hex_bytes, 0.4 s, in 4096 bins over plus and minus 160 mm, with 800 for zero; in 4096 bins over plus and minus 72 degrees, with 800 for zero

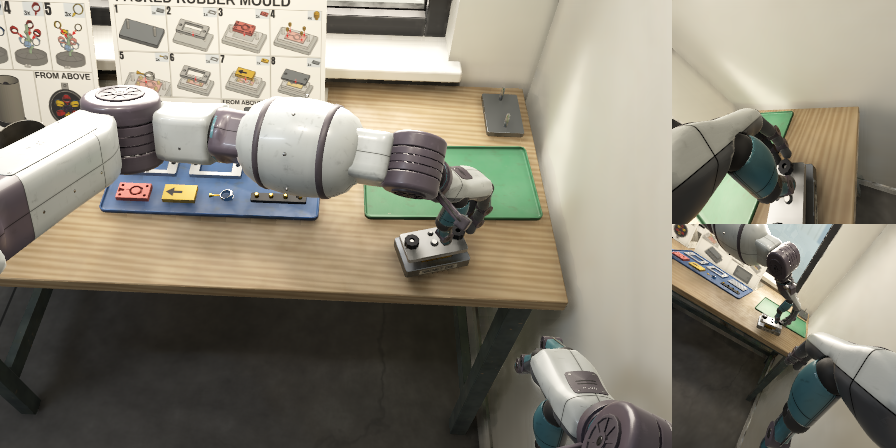R 252 740 264, 0 100 0, 10 0 100, 119, tips 21 -14 152, 30 130 154, 6 130 155. L 219 848 639, 1 100 -2, -76 -1 -65, 28, tips 21 -34 153, 34 -83 154, 9 -82 154. Base. Camera 916, 1 79 61, 100 -1 0

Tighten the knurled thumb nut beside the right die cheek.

80080080080080080000080080080080080080080080080080C8087FD80D801383D767FE7BF7FF80082A800800830801800800800
